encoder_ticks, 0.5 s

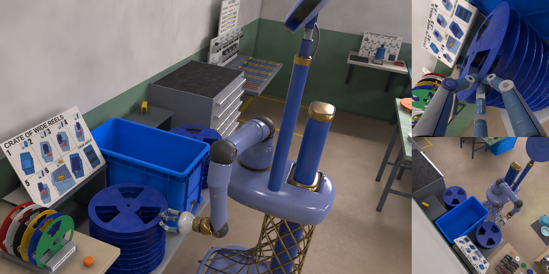R joints -79 79 6 106 -101 85 3, 337 351 258, 98 1 -20, -20 0 -98, 3, tips 0 -11 147, 7 5 148, -7 5 148. Torso joints 590. Base. Camera -183 1425 1293, 29 -83 -47, -92 -37 10
1154,2941,2119,3253,901,3020,2088,3,0,-11,147,7,5,148,-7,5,148,590,0,0,2048

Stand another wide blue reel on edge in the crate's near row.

1163,2875,2130,3301,909,3006,2068,52,0,26,117,-33,-19,99,34,-19,99,590,0,0,2048
